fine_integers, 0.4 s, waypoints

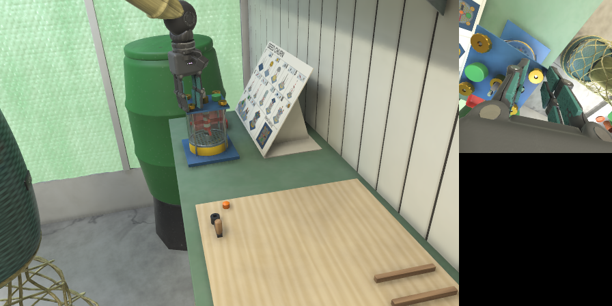R 649 93 192, 0 0 -100, -98 -18 0, 32. Base. Camera 445 -900 555, 26 84 -47, 94 -33 -6
64922,9259,19218,-24075,20154,-27,3250,0,0,0

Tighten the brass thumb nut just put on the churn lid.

64895,9237,19232,-28264,13663,-10,3248,-1,13,-3
